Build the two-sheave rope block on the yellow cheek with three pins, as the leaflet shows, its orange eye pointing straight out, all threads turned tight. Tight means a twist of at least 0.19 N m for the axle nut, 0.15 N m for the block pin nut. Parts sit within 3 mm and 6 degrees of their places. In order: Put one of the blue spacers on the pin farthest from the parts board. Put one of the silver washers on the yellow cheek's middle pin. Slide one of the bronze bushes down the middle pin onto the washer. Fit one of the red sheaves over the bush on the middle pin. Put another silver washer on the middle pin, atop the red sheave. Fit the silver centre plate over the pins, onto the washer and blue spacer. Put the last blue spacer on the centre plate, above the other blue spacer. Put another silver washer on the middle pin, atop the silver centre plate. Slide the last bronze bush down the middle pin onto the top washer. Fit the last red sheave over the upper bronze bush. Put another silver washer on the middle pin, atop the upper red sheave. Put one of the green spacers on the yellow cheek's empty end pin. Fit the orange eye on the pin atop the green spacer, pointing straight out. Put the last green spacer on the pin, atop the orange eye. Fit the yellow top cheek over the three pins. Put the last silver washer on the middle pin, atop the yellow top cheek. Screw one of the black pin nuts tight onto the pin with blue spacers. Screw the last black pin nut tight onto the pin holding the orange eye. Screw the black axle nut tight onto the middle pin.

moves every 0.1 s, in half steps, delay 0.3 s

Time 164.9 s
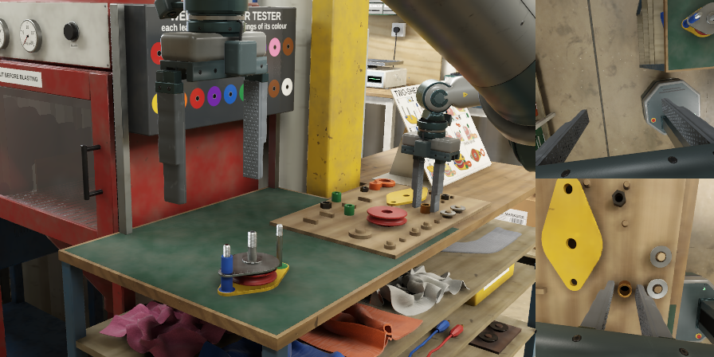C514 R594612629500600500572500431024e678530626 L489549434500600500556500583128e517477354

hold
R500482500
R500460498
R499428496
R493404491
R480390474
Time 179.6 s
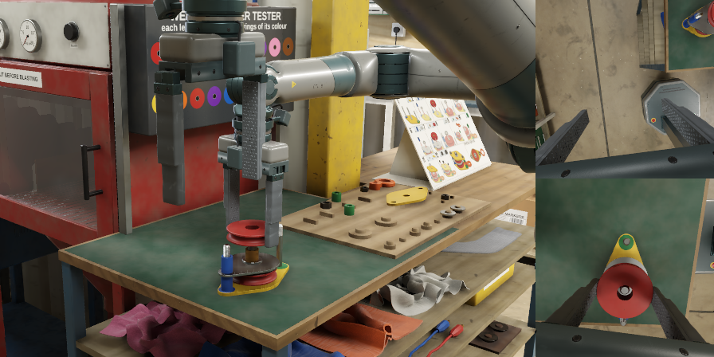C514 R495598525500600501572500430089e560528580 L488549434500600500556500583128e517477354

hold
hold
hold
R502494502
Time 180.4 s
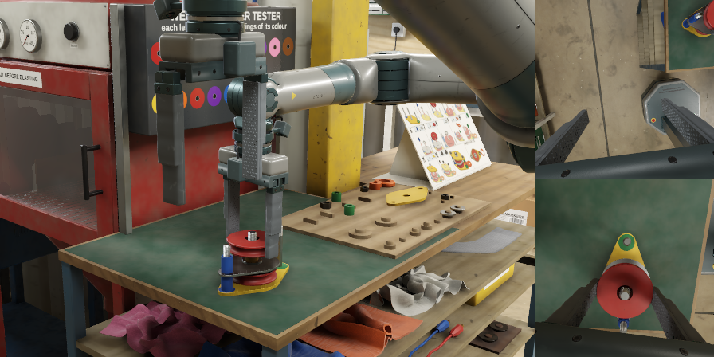C514 R495601525500600501572500430089e560529580 L488549434500600500556500583128e517477354

R505492497
R507492497
R508494501
hold
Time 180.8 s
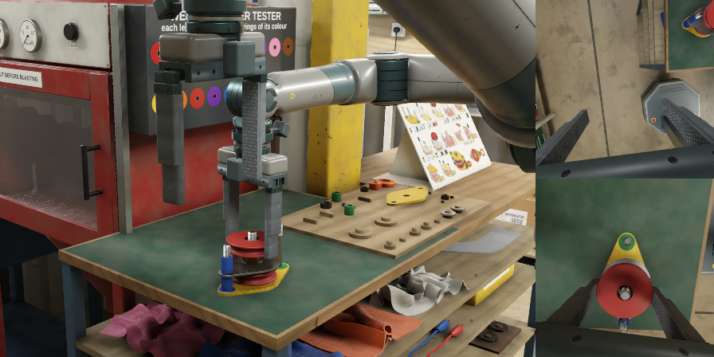C514 R495601525500600501572500430089e560529580 L488549434500600500556500583128e517477354

R505494505
R503494505
R501494504
R500494502
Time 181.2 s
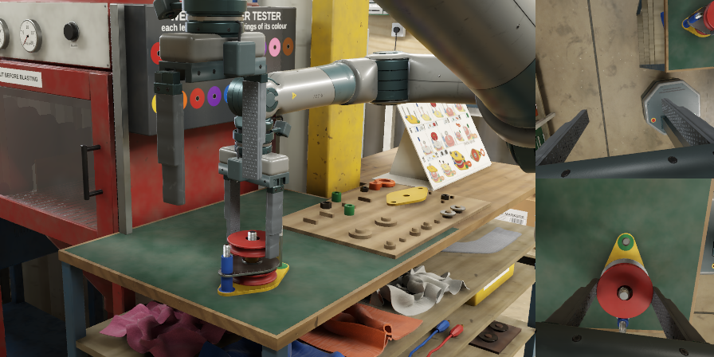C514 R495601525500600501572500430089e560529580 L488549434500600500556500583128e517477354

hold
R502496498
R504498499
R504500499
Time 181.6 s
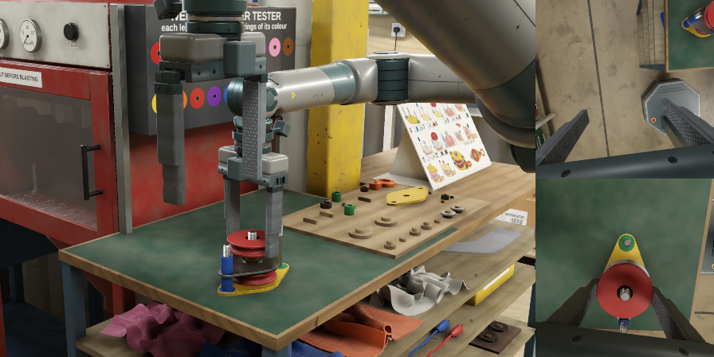C514 R495601526500600500572500430089e560529580 L488549434500600500556500583128e517477354

hold
hold
R502496500
R500494502
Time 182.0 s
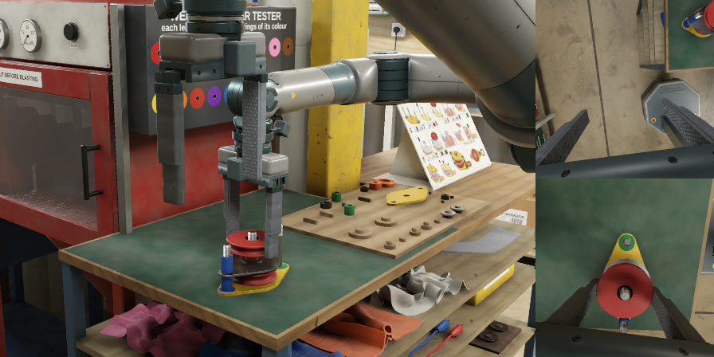C514 R495601525500600501572501430089e560529580 L488549434500600500556500583128e517477354

R500492500
R500492498
R503492494
R507492495
R509492497
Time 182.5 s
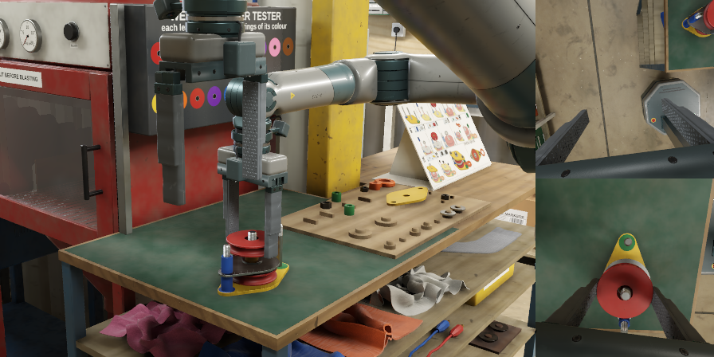C514 R495601525501600500572500430089e560530580 L488549434500600500556500583128e517477354

R510492502
hold
R505492505
R503494507
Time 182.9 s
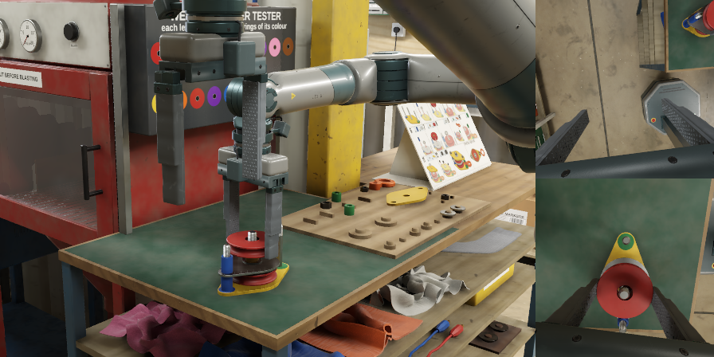C514 R495601525500600501572500430089e560529580 L488549434500600500556500583128e517477354

R501494506
R499494504
hold
R500496498
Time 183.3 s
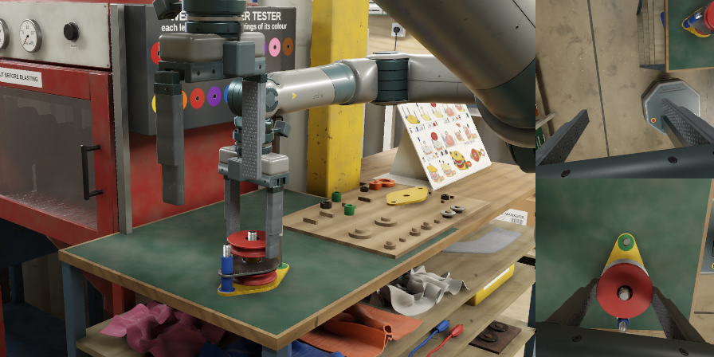C514 R495601526500600500572500430089e560529580 L488549434500600500556500583128e517477354

R505498497
hold
hold
hold
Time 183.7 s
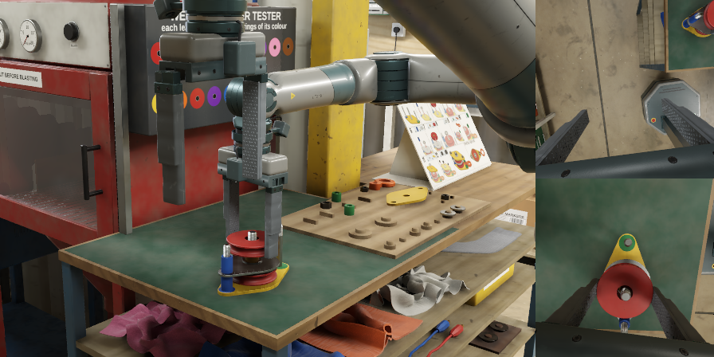C514 R495601526500600500572500430089e560530580 L488549434500600500556500583128e517477354

hold
hold
R504500501
R502508500
R502514500
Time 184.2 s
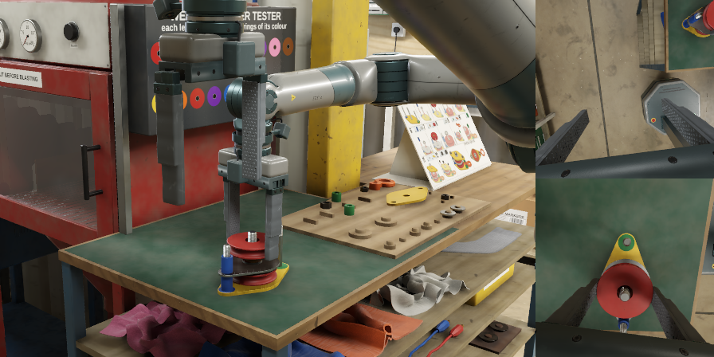C514 R495602525500600501572500430089e560530580 L488549434500600500556500583128e517477354

R502520500500500500511
R504514499
hold
hold
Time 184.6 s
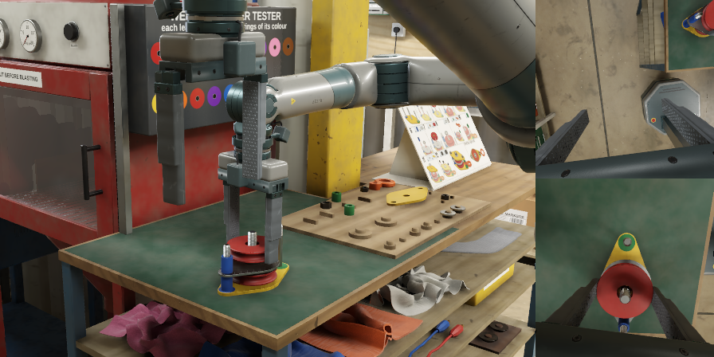C514 R495604525500600501572500430100e560531580 L488549434500600500556500583128e517477354

hold
hold
hold
R504482501
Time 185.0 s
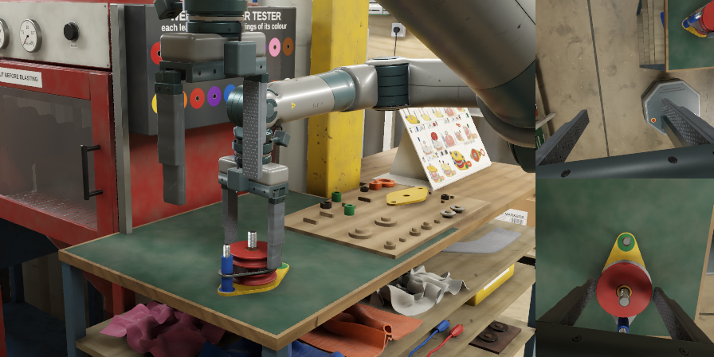C514 R495606525500600501572500430100e560532580 L488549434500600500556500583128e517477354

R506462503500500500497
R518434513500504500500
R536418528500506500497
R564420554500512500500e546450563
R589436574500518500495e566458586
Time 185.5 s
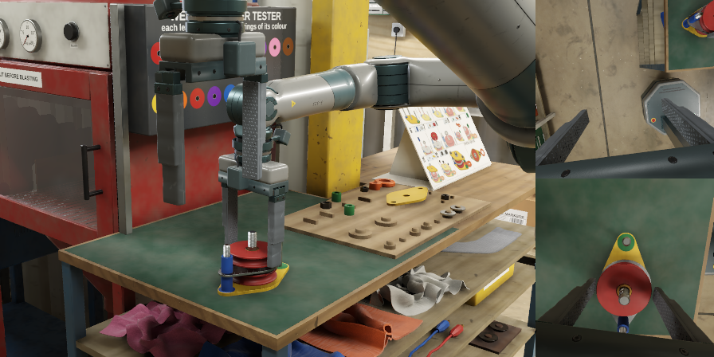C514 R495603525500600501572500430097e561530580 L488549434500600500556500583128e517477354

R612460594500522500500
R624478605498526500496
R629490610498526500500
R633496612498526498495
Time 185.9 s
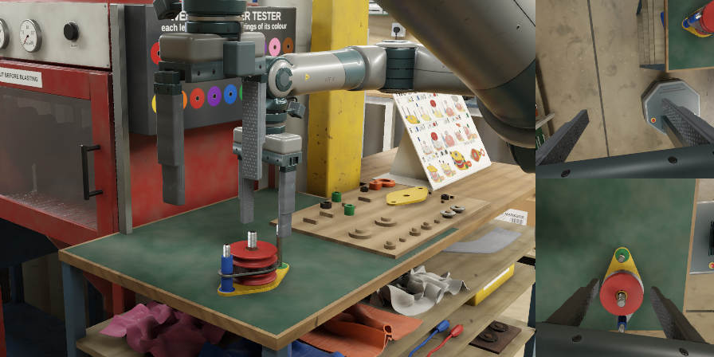C514 R505591534500600501567501426089e570522593 L488549434500600500556500583128e517477354

R633500610500526498500
R633500610500526498496
R633500610500526498500e650498583
R633500612500526498495
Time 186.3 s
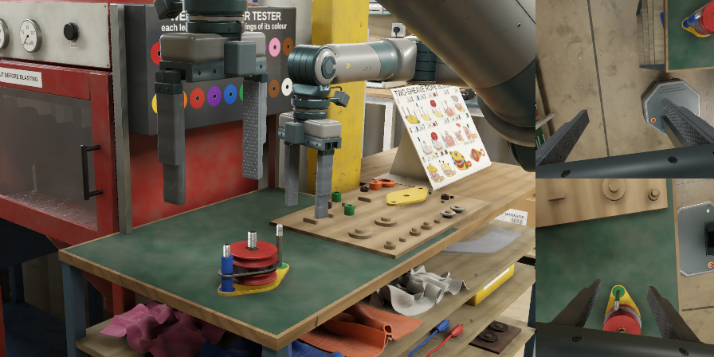C514 R522589549499600500557500418080e585522607 L488549434500600500556500583128e517477354

R633500612500526498500
R633500612500528498495
R633498612500528498500
R633498610500526498496
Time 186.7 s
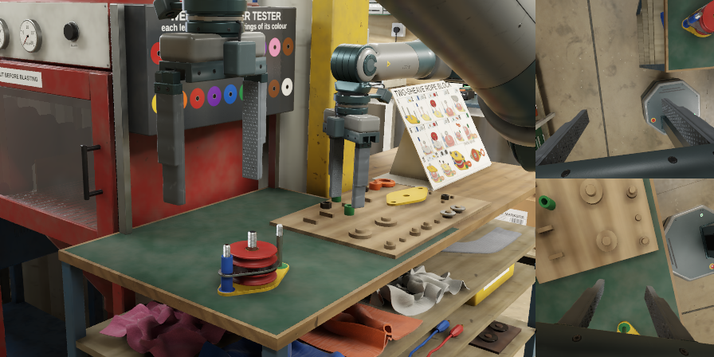C514 R542590566499600500545500411071e608522621 L488549434500600500556500583128e517477354

R631498610500526498500e674498518
R631500610500526500495
R630502608500526500500
R628506605500526500496
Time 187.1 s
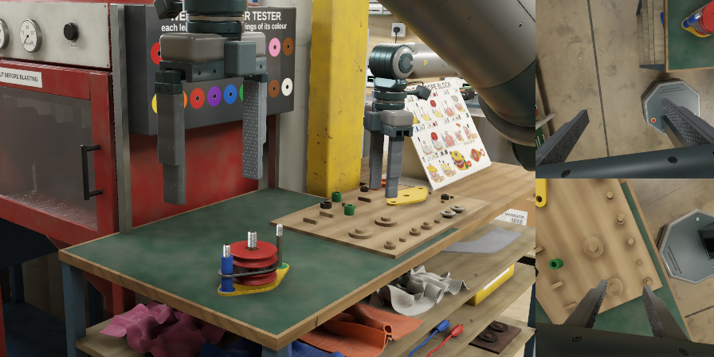C514 R566590587500600500529500404062e643523630 L488549434500600500556500583128e517477354

R624514603500524498500
R617522599500524498500
R606536589500520498500
R590548576502518498500
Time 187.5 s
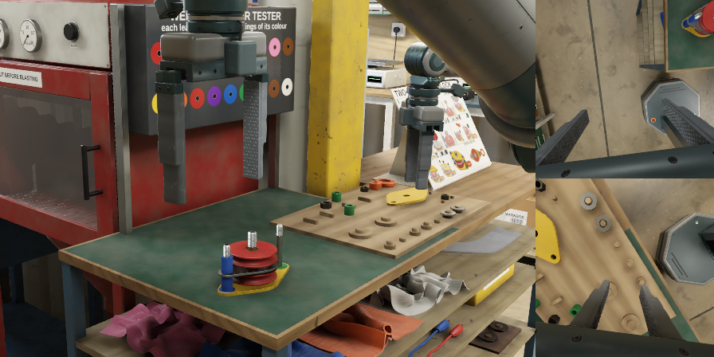C514 R586590604499600500515500401053e671524628 L489549434500600500556500583128e517477354

R566556552502512498500
R541554533502508500497
R520538514
hold
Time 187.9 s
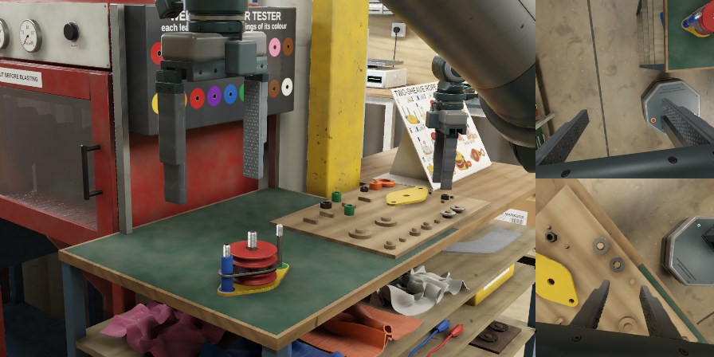C514 R602596618500600499504499400053e688526623 L489549434500600500556500583128e517477354

R502506500
hold
hold
R502498498
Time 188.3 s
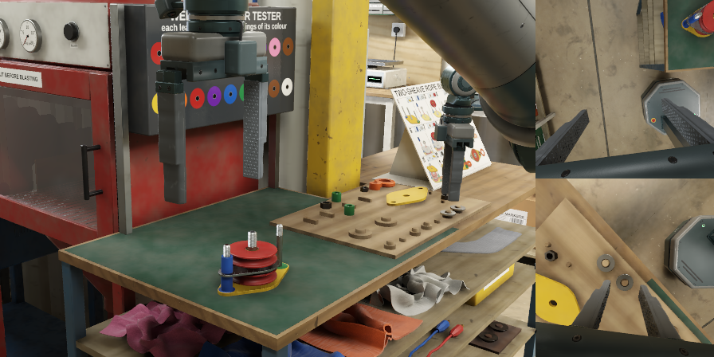C514 R606602621500600500502500400050e690527622 L489549435500600500556500583128e517477354

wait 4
R498498498
hold
hold
R500500498
hold
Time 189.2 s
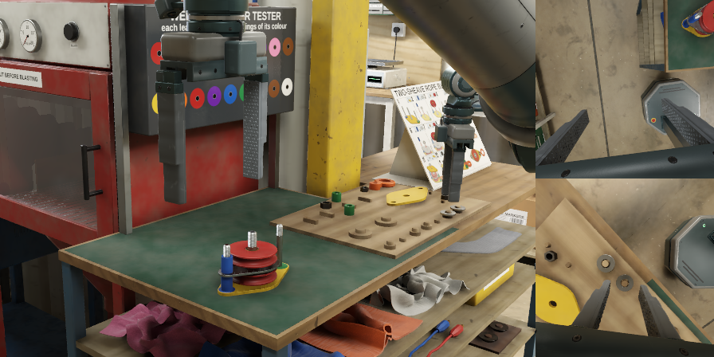C514 R606603621500600500502500400050e691527622 L489549434500600500556500583128e517477354

hold
R502510498
R502522498500500498500e491498505
R502536498
R502540500
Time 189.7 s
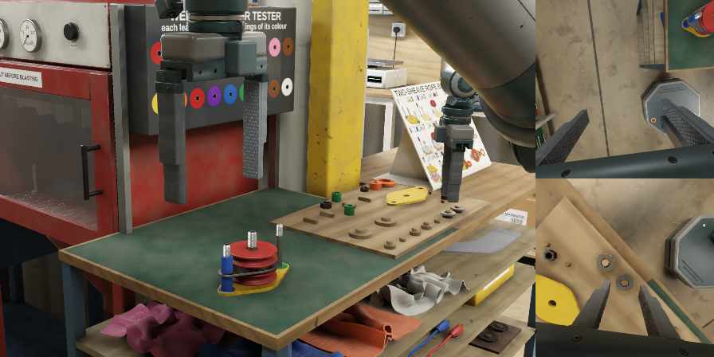C514 R605603621500600500502500400050e690527622 L489549434500600500556500583128e517477354

R500540498
R502534498
R500522498
hold
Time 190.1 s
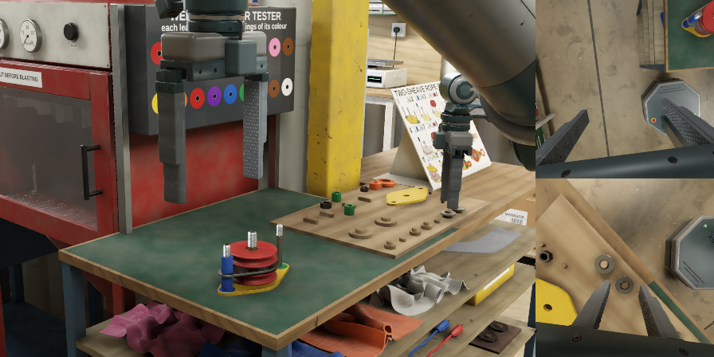C514 R605608621501600500502500400050e689528623 L489549434500600500556500583128e517477354

hold
R502500498500500500476
hold
hold
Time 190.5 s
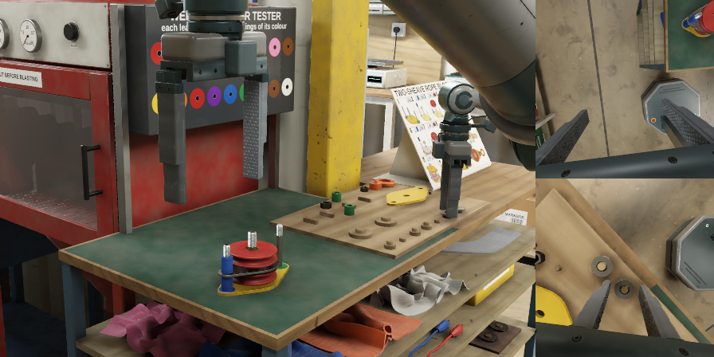C514 R605612621501600500502500400050e688528623 L489549434500600500556500583128e517477354

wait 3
R502482498
R500460498
R497428495
R488404488
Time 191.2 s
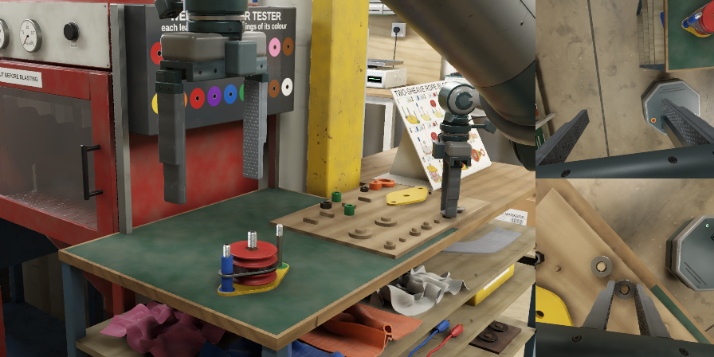C514 R605612621501600500502500400034e689528623 L489549434500600500556500583128e517477354

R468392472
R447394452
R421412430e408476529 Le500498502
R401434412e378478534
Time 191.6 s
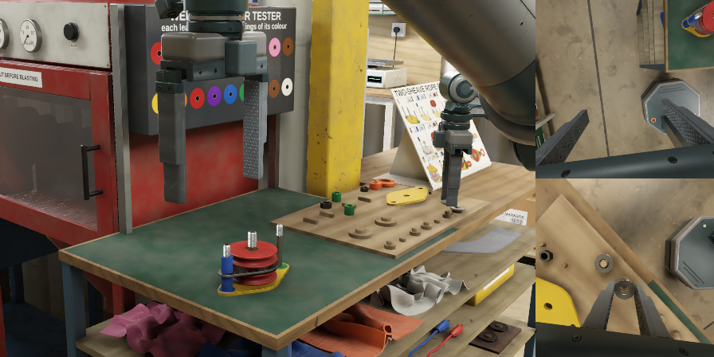C514 R604601620501600500501500400034e688526623 L489549434500600500556500583128e517477354

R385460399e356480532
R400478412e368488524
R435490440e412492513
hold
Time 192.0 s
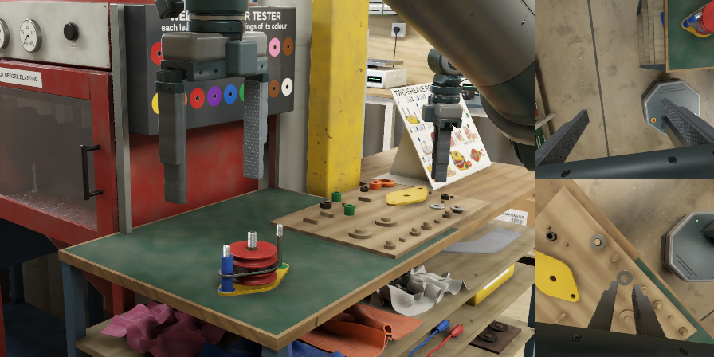C514 R592588610501600500502500400026e671523628 L489549434500600500556500583128e517476354

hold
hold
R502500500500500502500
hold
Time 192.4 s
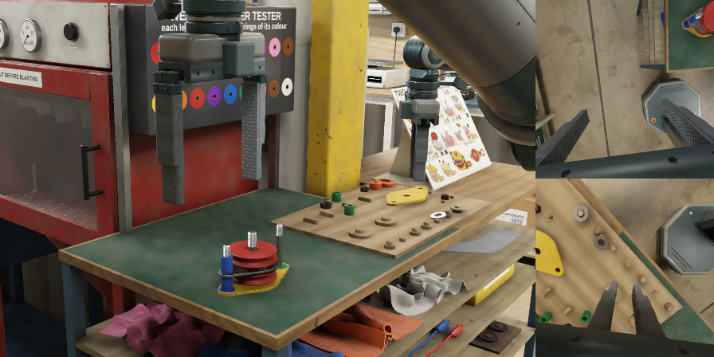C514 R581586600501600500502500400026e661521629 L488549434500600500556500583128e517477354

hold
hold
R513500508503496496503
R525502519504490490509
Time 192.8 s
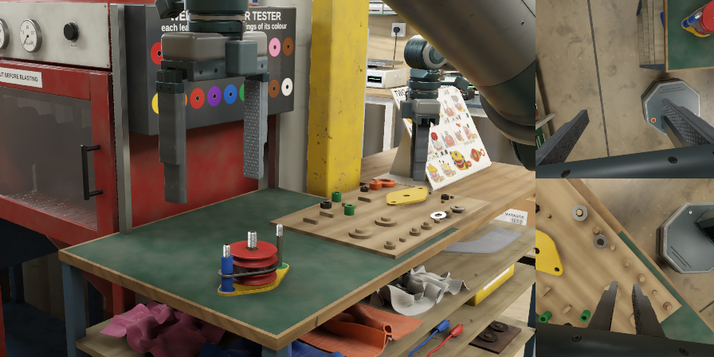C514 R581586600501600500502500400026e661522629 L489549434500600500556500583128e517477354

R543506536507480481500
R558512551509472473509
R574522565510466463500
R583530573509462459505
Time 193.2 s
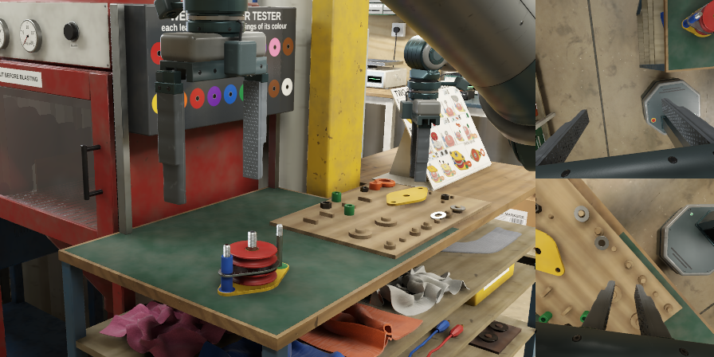C514 R582586601502600501503501400035e661522629 L489549434500600500556500583128e517477354

R579542570507464459500
R569548561506468465500
R548550541504478476500
R528544523502488486500e494510501
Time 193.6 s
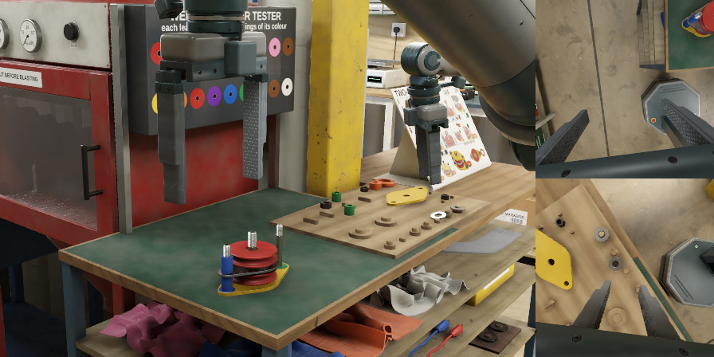C514 R594590612521597508523503403049e662523629 L488549434500600500556500583128e517477354

R514530511501494494500
hold
hold
R502500498
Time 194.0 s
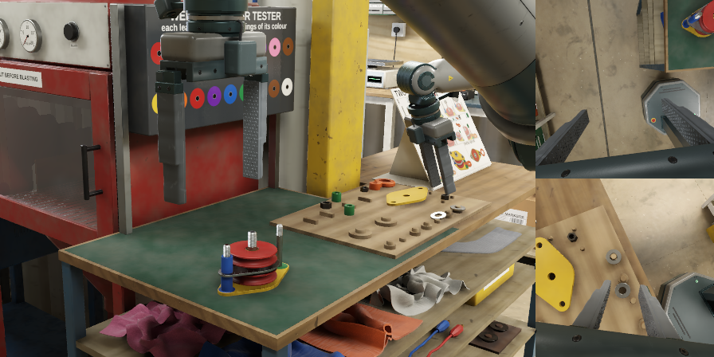C514 R601598619533594513535501406049e662525629 L489549434500600500556500583128e517477354

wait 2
R500502498498498502500
R496504497497496506497
R495508495495494507500
R493510495494492509500
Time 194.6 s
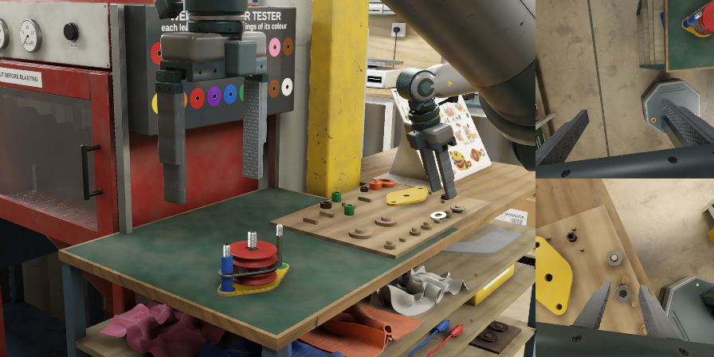C514 R602599619533593514536501407049e662525629 L489549434500600500556500583128e517477354

R493510495494490511500
R492512497496490511500
R494520497496492510500
R496530497497494508500
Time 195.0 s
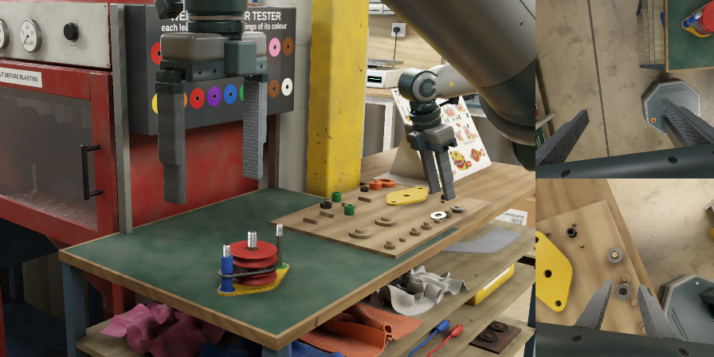C514 R601601619529595512539500408046e664526629 L489549434500600500556500583128e517477354

R498542498
R500548498
R500546498
R502540498
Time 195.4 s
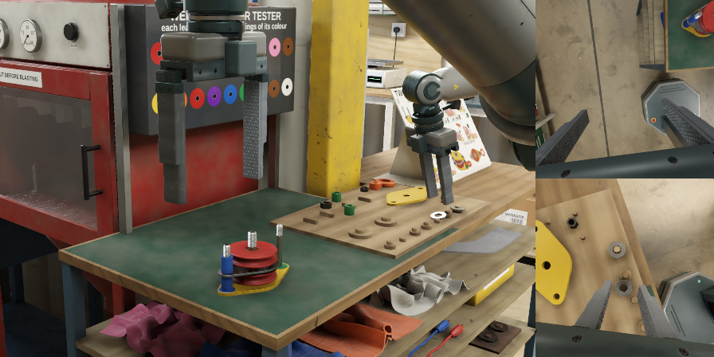C514 R600605618524596511543500410046e666528629 L489549434500600500556500583128e517477354

R502526498
hold
hold
R500500498500500500480
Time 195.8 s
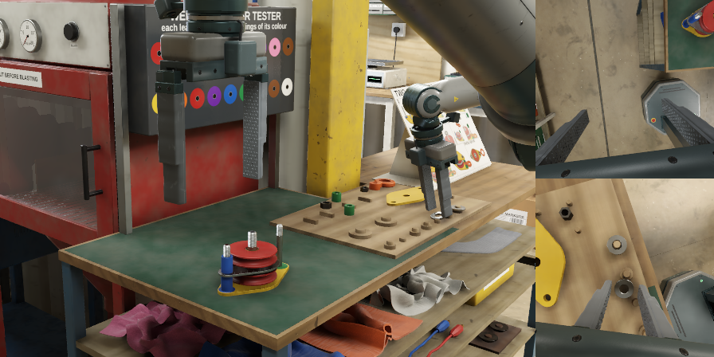C514 R599612618523597511544500410046e665530629 L488549434500600500556500583128e517477354

hold
hold
R502498500
hold
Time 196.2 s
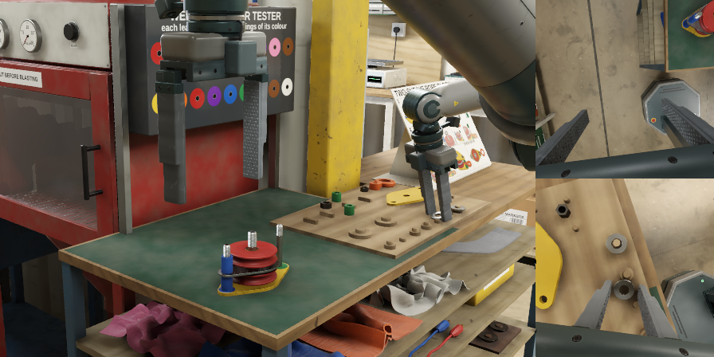C514 R599613618523597511544500410035e665530629 L489549434500600500556500583128e517477354

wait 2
R502482498
R500460498
R493430491
R483408481500500502500
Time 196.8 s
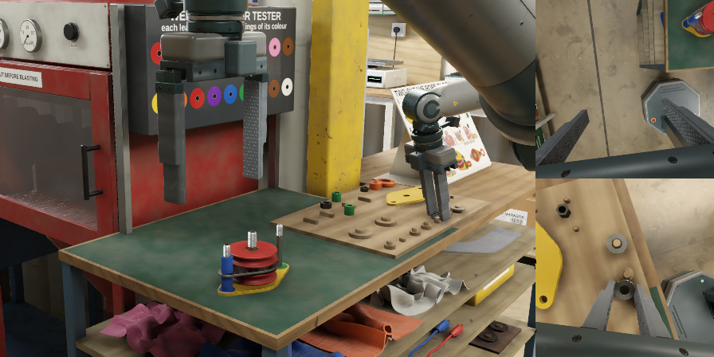C514 R600613618524597511544499410034e665530629 L489549434500600500556500583128e517477354

R460398461e460462507
R437402440497500504500e430462508 Le499494504
R410422420497500506500e395468506
R393446404497500506500e372476502
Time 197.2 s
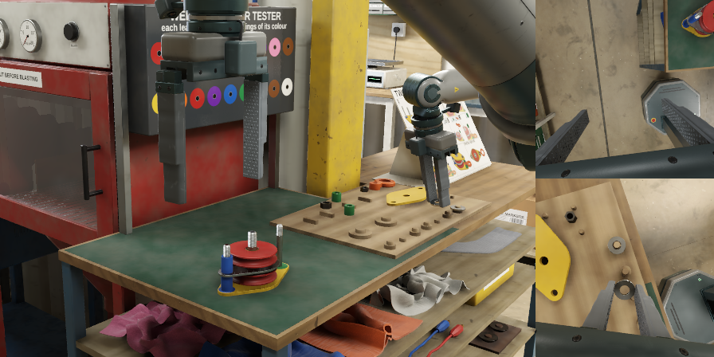C514 R597601616522597511544500410034e664526629 L489549434500600500556500583128e517476354

R383468393497500508500
R376484385497500508500
R374492383494500509500
R372496383494500509500
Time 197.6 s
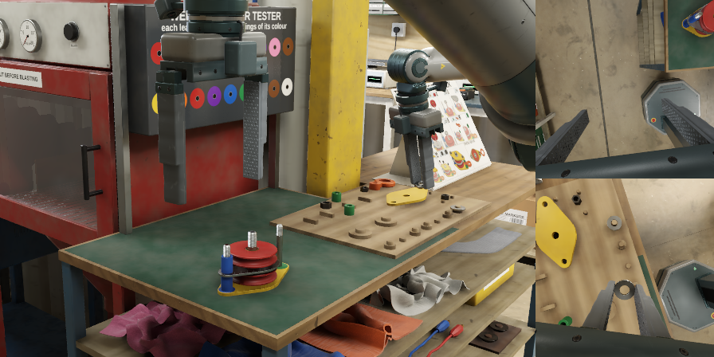C514 R581590602520598510544500410034e646522630 L489549434500600500556500583128e517477354

R370498382494500509500
R370500380496500510500e350500454
R370500382496500511500e350500442
R370498382496500511500e357500435
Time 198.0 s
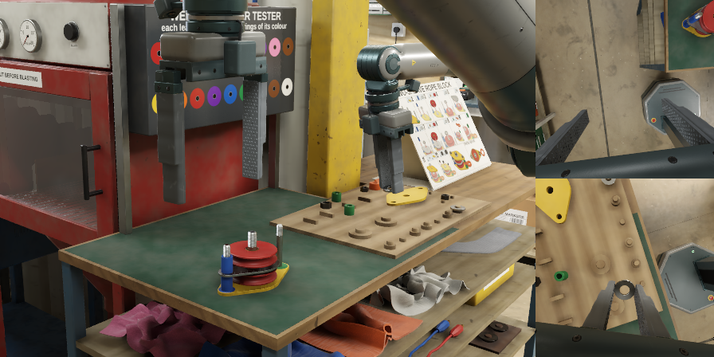C514 R561589584516598507544500410034e621522626 L488549434500600500556500583128e518477354

R370500382494500511500e364502428
R372500383494500511500e366506418
R372498383496500511500
R372496383496500511500
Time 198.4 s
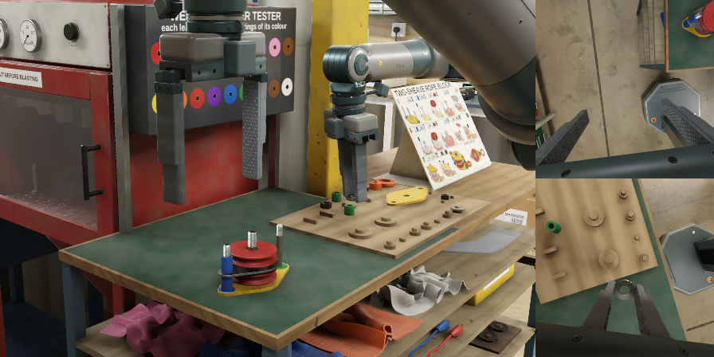C514 R542589567512599506544500410034e603521619 L488549434500600500556500583128e517476354

R372498385496500510500
R371498387496500510500
R379498392496500510500
R391498402496500510500
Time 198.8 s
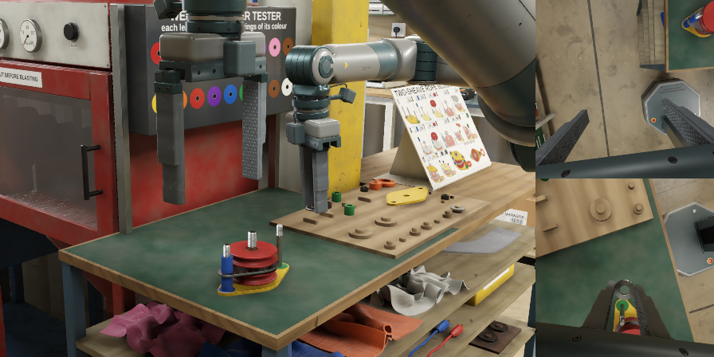C514 R519590546507600503543500410034e578522601 L488549434500600500556500583128e517476354

R414498422496500510500
R436498444
R463498469
R482498487499500504500
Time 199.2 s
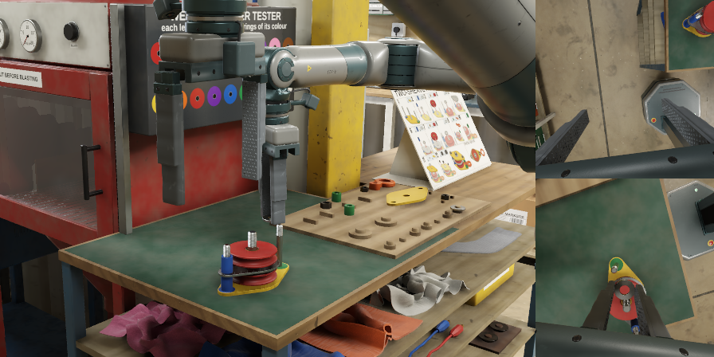C514 R500590529503600501543500410034e563523585 L488549434500600500556500583128e517476354

hold
hold
hold
hold
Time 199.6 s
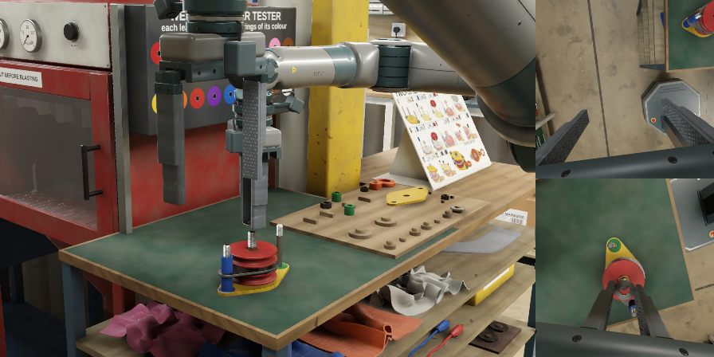C514 R495590525501600500543500410034e560523580 L488549434500600500556500583128e517476354

hold
hold
R506498503
hold
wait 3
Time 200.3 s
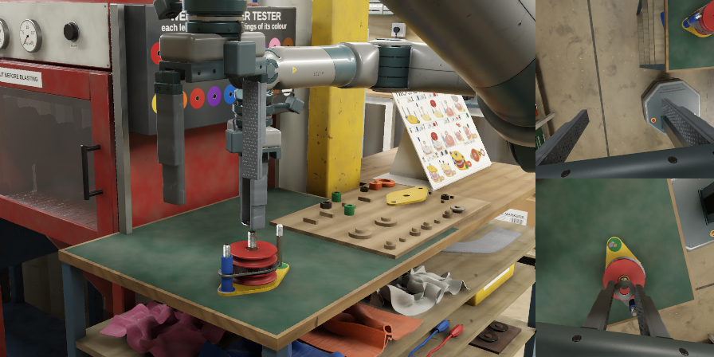C514 R495590525500600500543500410034e560523580 L488549434500600500556500583128e517476354

R504500501502500498500
R504504501503500494500
R504506501505500493500
R504508501506500491500
R502508500508500491500
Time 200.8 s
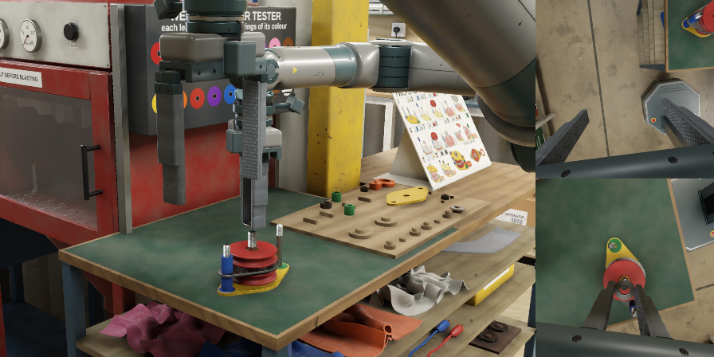C514 R496590526501600501543500410034e560523580 L488549434500600500556500583128e517476354

R502508500508500491500
R504510503505500493500
R504516501
R504524501
